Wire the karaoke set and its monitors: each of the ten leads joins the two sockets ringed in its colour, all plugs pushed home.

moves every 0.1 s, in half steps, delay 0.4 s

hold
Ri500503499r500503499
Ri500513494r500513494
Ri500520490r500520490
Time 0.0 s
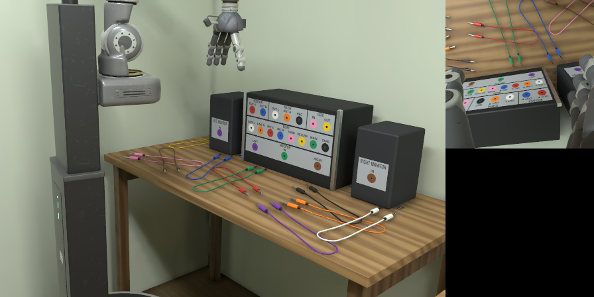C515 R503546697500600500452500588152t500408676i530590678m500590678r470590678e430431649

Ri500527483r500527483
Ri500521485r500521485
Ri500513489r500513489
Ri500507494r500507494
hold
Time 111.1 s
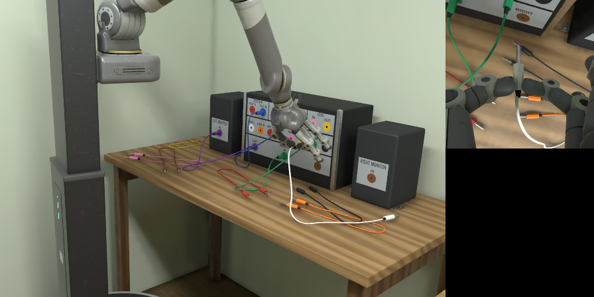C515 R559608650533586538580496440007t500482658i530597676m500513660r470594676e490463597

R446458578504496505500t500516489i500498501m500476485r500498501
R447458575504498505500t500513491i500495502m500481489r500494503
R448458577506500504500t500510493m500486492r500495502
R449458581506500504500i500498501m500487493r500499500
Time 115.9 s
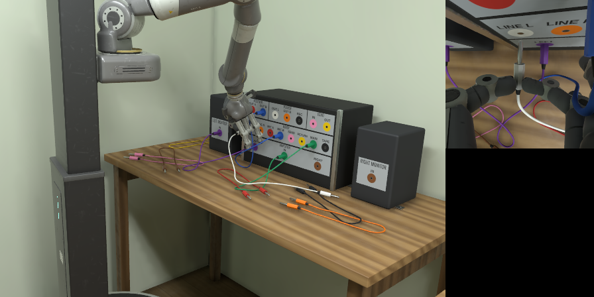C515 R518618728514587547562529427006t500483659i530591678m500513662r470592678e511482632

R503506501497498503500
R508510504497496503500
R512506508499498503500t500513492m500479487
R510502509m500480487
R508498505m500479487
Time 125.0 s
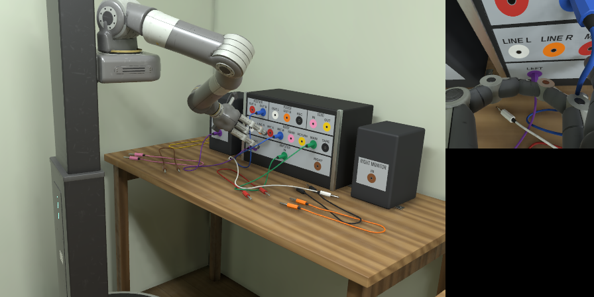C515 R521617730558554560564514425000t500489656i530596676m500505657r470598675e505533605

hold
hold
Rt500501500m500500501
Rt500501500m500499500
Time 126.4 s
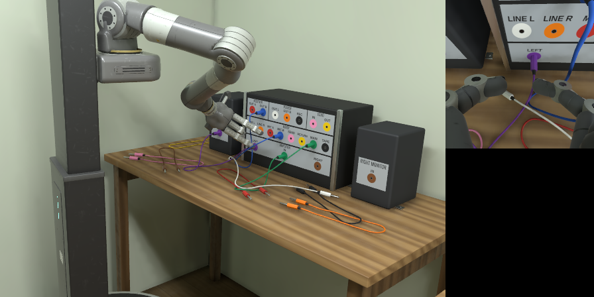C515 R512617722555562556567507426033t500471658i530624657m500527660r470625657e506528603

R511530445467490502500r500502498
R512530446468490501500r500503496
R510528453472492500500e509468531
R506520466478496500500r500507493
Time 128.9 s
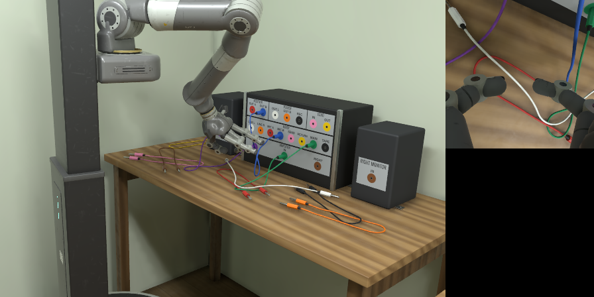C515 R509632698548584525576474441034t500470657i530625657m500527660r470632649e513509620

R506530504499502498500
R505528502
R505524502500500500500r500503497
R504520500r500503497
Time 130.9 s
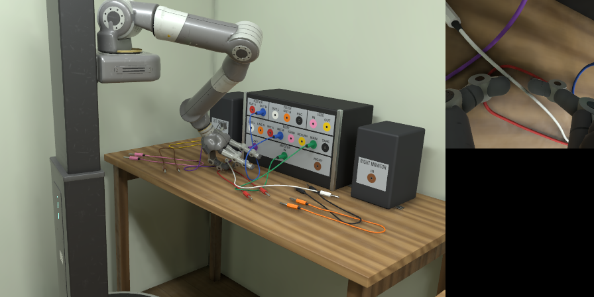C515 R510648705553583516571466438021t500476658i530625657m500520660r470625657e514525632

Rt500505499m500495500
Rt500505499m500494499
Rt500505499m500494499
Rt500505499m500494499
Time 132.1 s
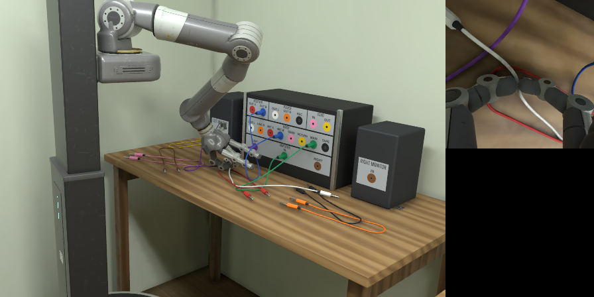C515 R510648705554583516571466438000t500485658i530624657m500507660r470624657e515525633

Ri500492505m500471478r500492505
Ri500492505r500492505
Ri500492505r500493504
Ri500492505m500471477r500493504
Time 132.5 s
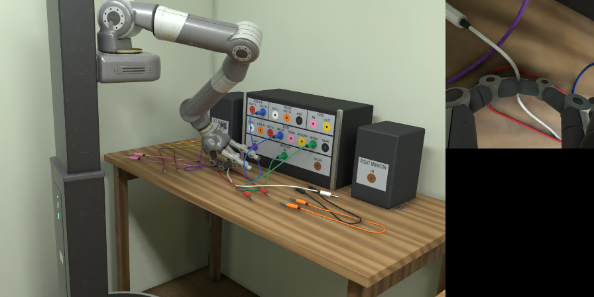C515 R510648705554583516571466439000t500488657i530613666m500505659r470613666e515525633

Ri500493503r500494503
Ri500496502r500495502
Ri500497501r500496502
Ri500496502r500496502
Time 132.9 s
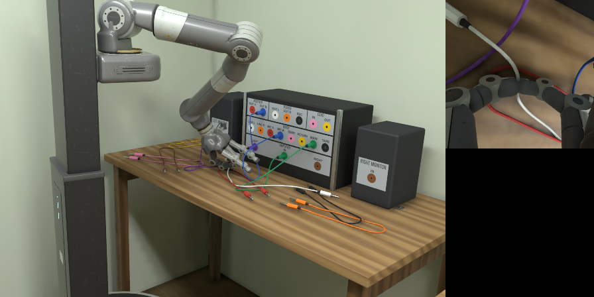C515 R510648705554583516571466439000t500488657i530604672m500505659r470604672e514525633

R498494501499500503500
R490472502496502506500
R482446504495504510500e506450504
R475428507493506515500r500499500e507430502
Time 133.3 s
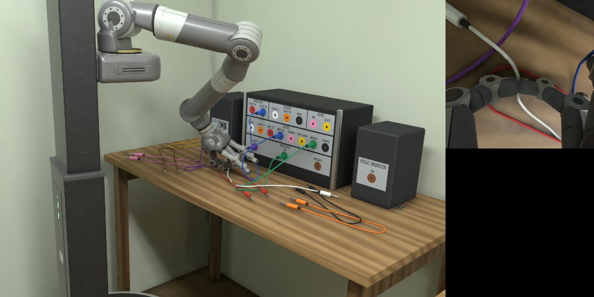C515 R510648705554583516571466439000t500488657i530598675m500505659r470598675e514525633

R472422506492506518500e505424509
R474432505493504515500e501428508
R481448505493502511500e499446509
R490472502496502506500
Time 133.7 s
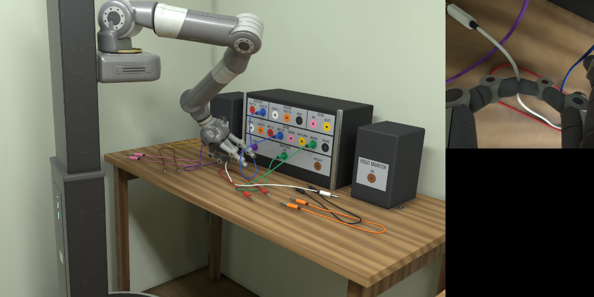C515 R507638705548587511572469438000t500488657i530595677m500505659r470595677e516515633

R498492501
hold
hold
hold
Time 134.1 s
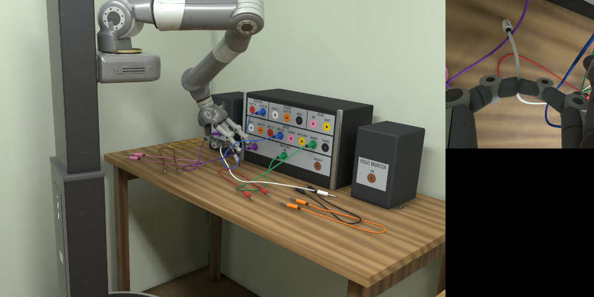C515 R502627706541591507573472437000t500488657i530595677m500505659r470594676e516504634

hold
R497498497
R486488486500498506500
R472476470501496515500
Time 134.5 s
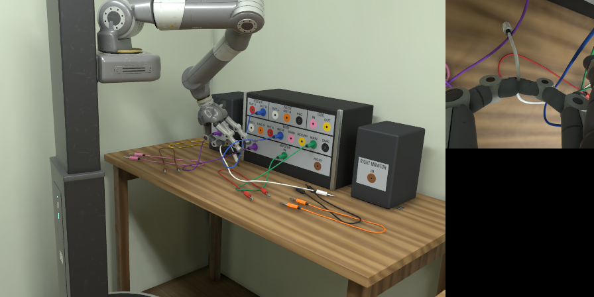C515 R502627706540591506573472437000t500488657i530595677m500505659r470594676e516503635

R456472452501494521500e485462431
R448476441500492523500e479464422
R450494435496490525500e479472427
R455514431494492524500e481486437
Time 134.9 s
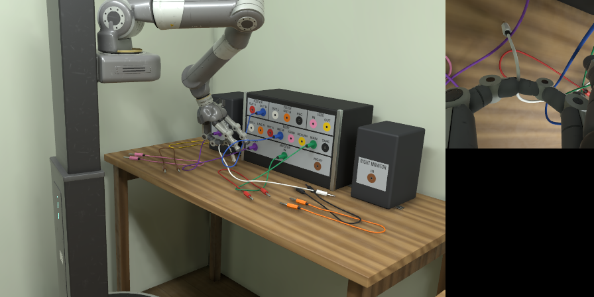C515 R500625704537593507574475438000t500488657i530595677m500505659r470594676e515502633

R461532431491494522500e485502454
R468544433488494519500e492512467
R472550436489492517500
R474552437489492515500
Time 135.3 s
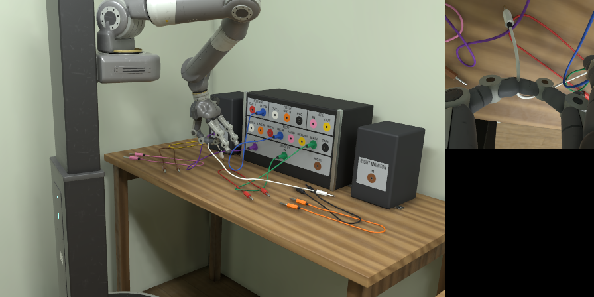C515 R489622690520598508581488443000t500488657i530595677m500505659r470594676e511494618

R474550437488494513500e499524492
R475546439487496511500e500526494
R476542443486498507500e502526495
R480540446487498505500e502528499
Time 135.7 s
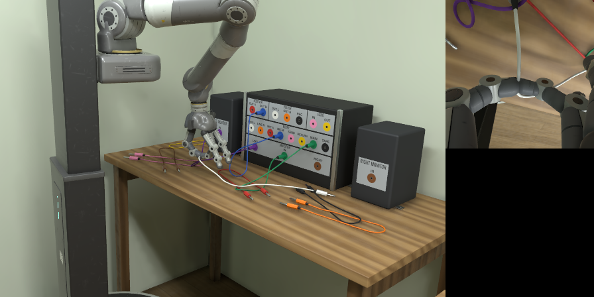C515 R481634674504600500586496449000t500488657i530595677m500505659r470594676e509498608

R481538449487498500500e503530503
R482534453487500499500e503532503
R483528460487502499500
R487522466490500497500
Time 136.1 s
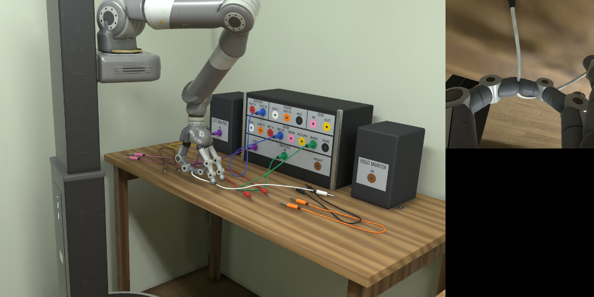C515 R476643662498600491587497451000t500488657i530595677m500505659r470594676e509502607

R493512481
hold
R499504498499502503500i500497501
hold
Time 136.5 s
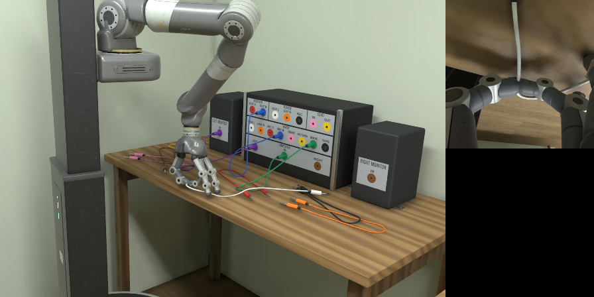C515 R472650652499598482587492452000t500488657i530596676m500505659r470594676e509509607

hold
R500500500500500500500
hold
hold
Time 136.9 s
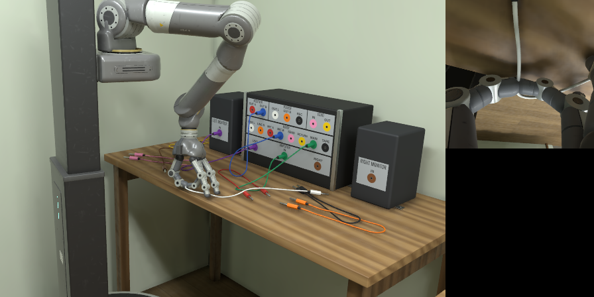C515 R472650650501598481587490453000t500488657i530597675m500505659r470594676e509511607

hold
Ri500498501
Rt500512494i500504498m500480487r500506497
Rt500493505i500513493m500505503r500519490
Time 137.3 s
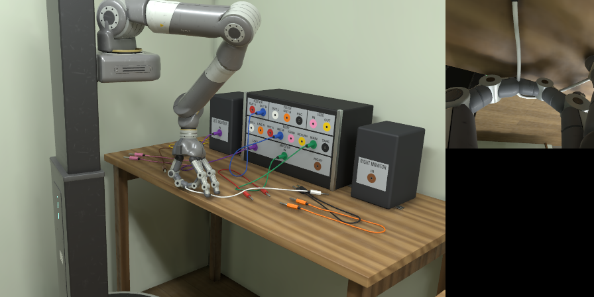C515 R472650650502598480588489453000t500488657i530597675m500505659r470594676e510511608

Rt500475511i500518490m500531511r500520488
Rt500473509i500521486m500538510r500516489
Rt500474506i500515488m500532507r500514489
Rt500476504i500510492m500514502
Rt500478503m500503500r500507495
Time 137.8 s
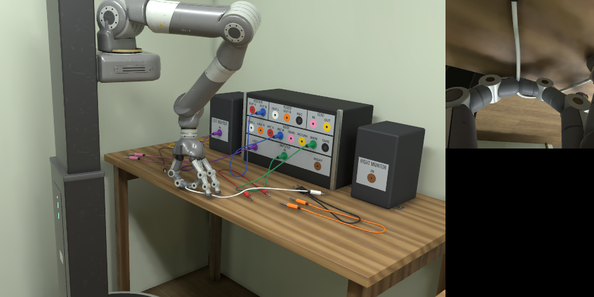C515 R472650650501598480587489453000t500487658i530601673m500505660r470602673e510511608

hold
Rt500485502
Rt500488501
Rt500490500
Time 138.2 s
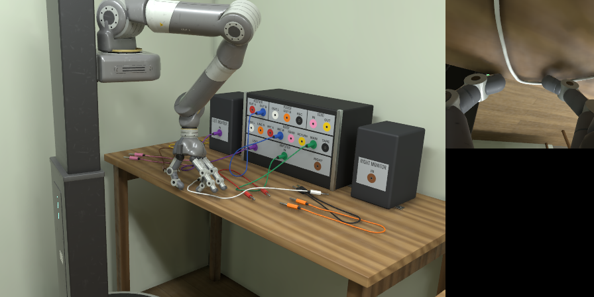C515 R472650650501598481587490453055t500465664i530624658m500543671r470623658e509510607

Rt500492501
Rt500493502
Rt500494503
Rt500495504
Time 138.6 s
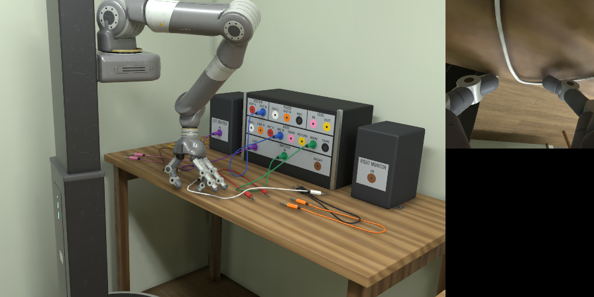C515 R472650650500598481588491453060t500459663i530625657m500542671r470625657e509509607

Rt500496504
Rt500496504
R499492498498500501500t500496504
R499474498501502502500t500496504
R501454504506500500500t500499503e487458477
R501438508514498497500t500501503e476442458
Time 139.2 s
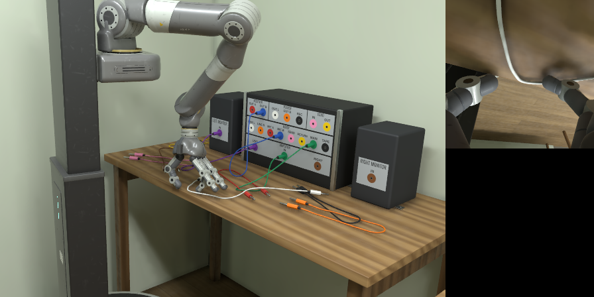C515 R472650650500598481588491452060t500459662i530625657m500542671r470625657e509510607

R505432513521498494500e462432433
R506438515526500495500e451438427
R505462509518500497500e463460452
R503488503e484488480
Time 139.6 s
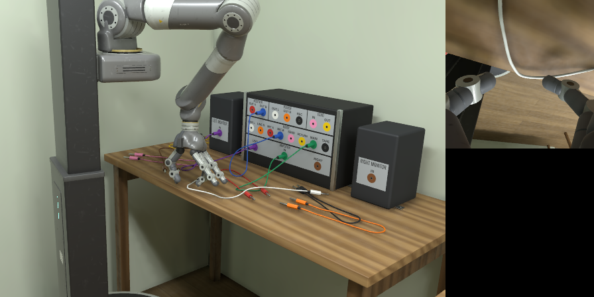C515 R472642651500599485588493452064t500455667i530625657m500542671r470625657e508504605

R501500504
hold
hold
hold
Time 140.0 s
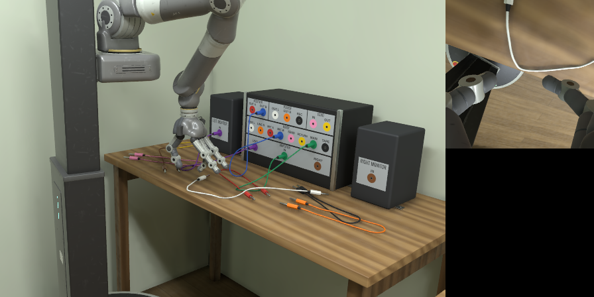C515 R473631653503600499588497452063t500456669i530625657m500542671r470625657e500491592

R510502526499504498500t500504496m500493490
R519506555500506494500t500513489m500487489
R525510578499508492500m500488492e542540561
R529510588499512492500m500490497e543540576
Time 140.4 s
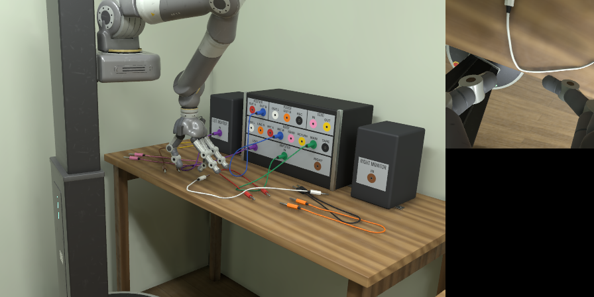C515 R473632654502600499588497452063t500456669i530625657m500542671r470625657e500491592

R525508578500510494500m500494500e535530577
R520506559500506494500t500501500m500495500e524522557
R511504530t500502501m500496500e511514528
Rt500503501e502504506
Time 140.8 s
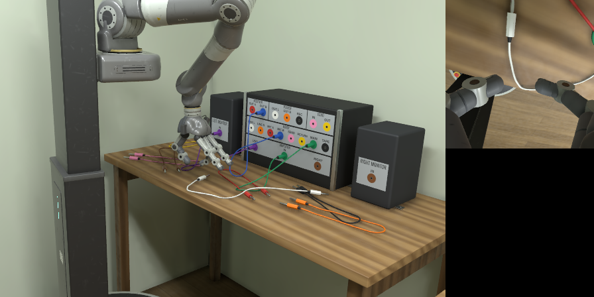C515 R477633667507600498584493447038t500468659i530625657m500529660r470625657e505496601

R500500500t500505501
Rt500504500m500498499r500499501
R500502500t500503500m500499500r500499500
R499510498507500495500t500502499i500499500m500495498r500499501
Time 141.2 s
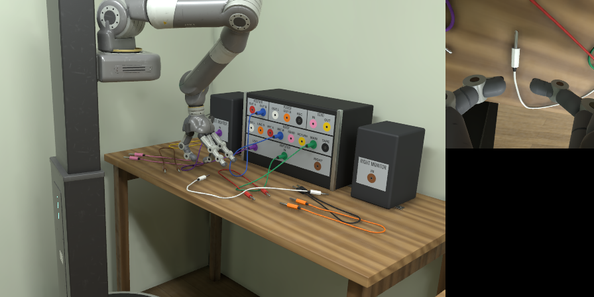C515 R481634677510599497582490443029t500471657i530625657m500523660r470625657e511501613

R501518497515500488500t500506497i500496504m500489495r500495504
R499526496522498483500t500501500i500500499m500499500r500501499
R499530498526496479500t500500501i500502498m500505502e457580409
R498532501528496479500m500507503
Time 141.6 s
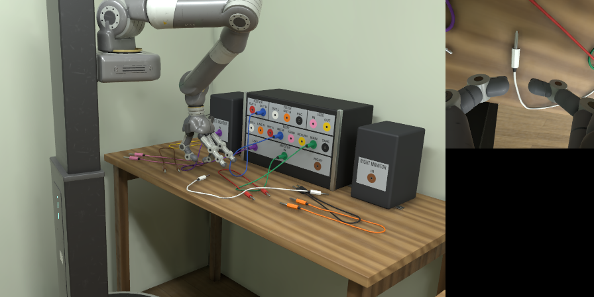C515 R481635677511599500582490443023t500475657i530624658m500520659r470624658e511503612

R497532499528498479500
R499538498527498481500
R500542500523498483500
R497538499515498488500
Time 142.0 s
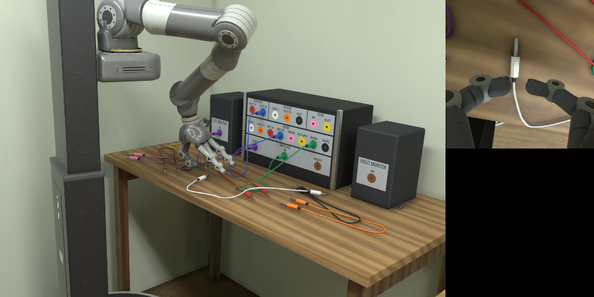C515 R481642677525595518582489443021t500476658i530624657m500520659r470624657e503518595

R497530499507500495500
R500518500504500499500
hold
Rt500499502
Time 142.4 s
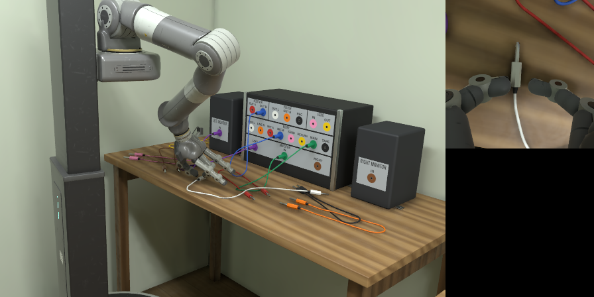C515 R481650677535588533581489443022t500476658i530624657m500521660r470625657e492531583

hold
Rt500503502m500496500
Rt500504501
Rm500495500
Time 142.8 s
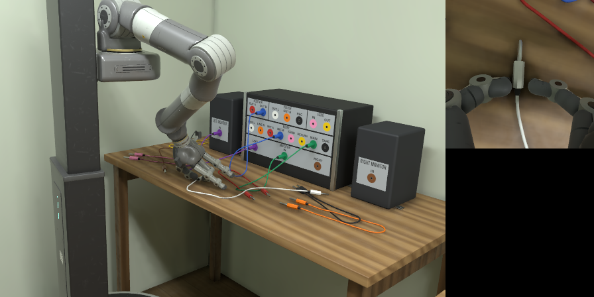C515 R481652678536587535581489443021t500477656i530624657m500521660r470625657e491533582

Rt500503501m500495500
Rt500502501m500495500
Rt500502501m500495500
Rt500501499i500499501m500495497r500499501
Rt500509495i500495504m500484490r500494505
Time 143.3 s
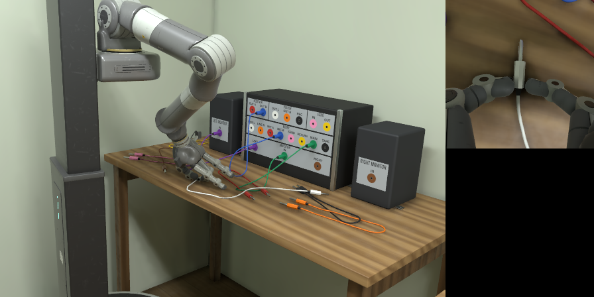C515 R481652678536587535581490443013t500481657i530624657m500517660r470625657e491533582

Rt500515491i500493506m500476483r500493506
R501504497t500514492i500492506m500477485r500492506
Rt500516491i500492506m500475483r500492506
Ri500492506m500474483r500492506
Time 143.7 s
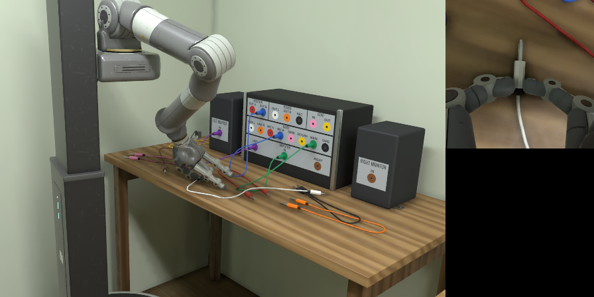C515 R481652678536587535581489443008t500482657i530624657m500513660r470624657e491533582

Rt500517490i500492505m500473482r500492506
Ri500492505m500472481
Rt500518489i500492505m500472480r500492505
R502502499i500493504r500492505
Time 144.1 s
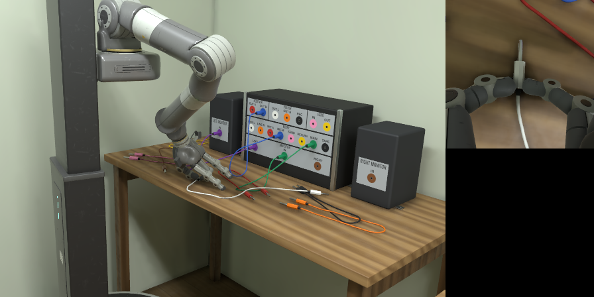C515 R481652678536587534581489443008t500482657i530613666m500513660r470617663e491533582

R504480500499500503500t500519489i500493504m500471479r500492505e505480496
R510454503498498505500t500519488i500493504m500470478r500492505
R520434507495496508500t500518489i500494503m500471479r500492505
R530426517490492514500t500515491i500492504m500475483r500492505
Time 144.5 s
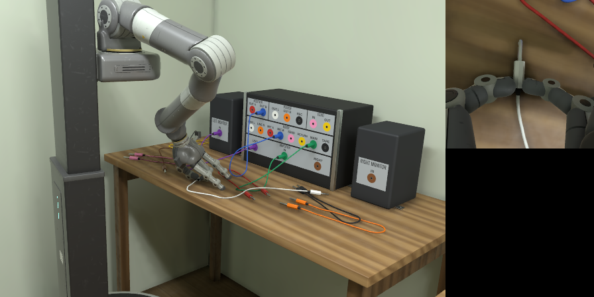C515 R481651677537587534581488443007t500482657i530605671m500513660r470615665e491533582

R536434527485490518500t500513492m500478486r500492505
R536444533484490521500t500515491i500497501m500476483r500491504e556360603
R536444538486490520500t500516490i500500499m500473481r500493503e538358612
R535440542490490519500t500518488i500502499m500470478e519356614
